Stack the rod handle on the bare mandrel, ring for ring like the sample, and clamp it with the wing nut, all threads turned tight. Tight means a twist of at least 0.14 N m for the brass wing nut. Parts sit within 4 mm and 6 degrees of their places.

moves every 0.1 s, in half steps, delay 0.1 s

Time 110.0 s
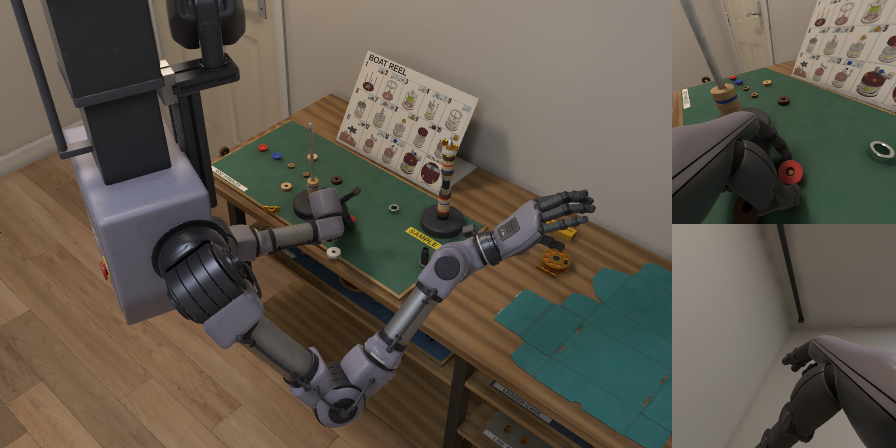C541 R600722501598518508519402500096t515488623i526605624m505606625r484606622l460602603e493779451 L501839642546587517543495410019t515478624i523430625m505457575r489460566l473462559e423788564

Lt500502500i500504500
Lt500502500i500504500
Lt500496500i500502500m500500499
Lt501490498i500506498m500500498r500500498l500500499
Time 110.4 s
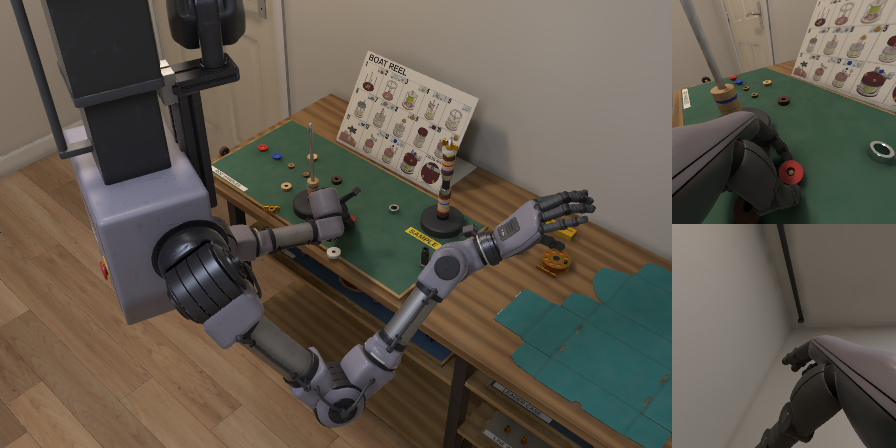C541 R600722501598518508519402500096t515488623i526605624m505606625r484606622l460602603e493779451 L501839642546587517543495410017t515478624i522435626m505457575r489460566l473462559e423788564

Lt501485497i499511496m500500497r500500497l500500497
Lt501485496i499513495m500500497r500500497
Li499514496m500500497r500500497l500500498
Li499513496m500500497r500500497l500500498
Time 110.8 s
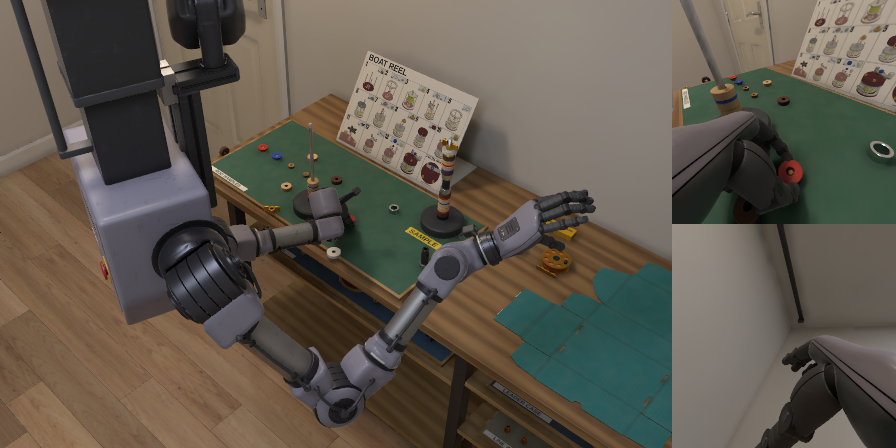C541 R600722501598518508519402500096t515488623i526605624m505606625r484606622l460602603e493779451 L501839642546587517543495410013t514475624i522436625m505456572r489460564l473462556e423788564

Lm500500497r500500497l500500498
Lm500500497r500500497l500500498
hold
L500498500t503486497m500500497r500499497l500499498
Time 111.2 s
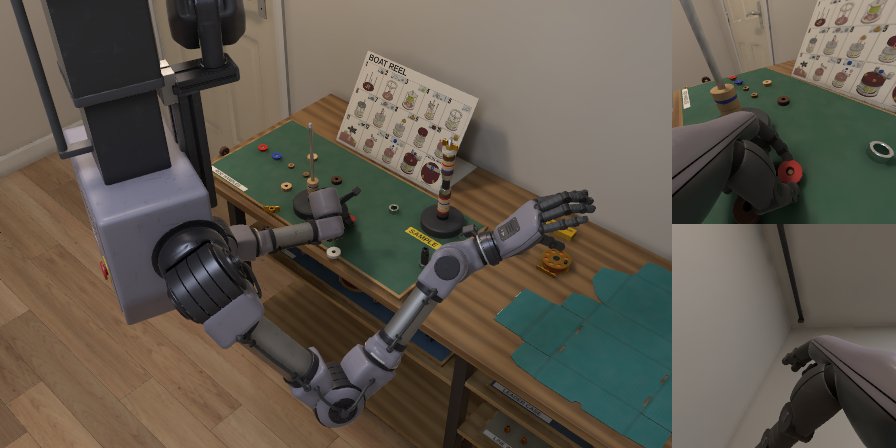C541 R600722501598518508519402500096t515488623i526605624m505606625r484606622l460602603e493779451 L501839642546587517543495410013t514474624i522436625m505456568r489460560l473462554e423788564

L500488500
L500472500499500498500m500500497l500499498
L497450500m500499498r500499499
L487430499499500498500
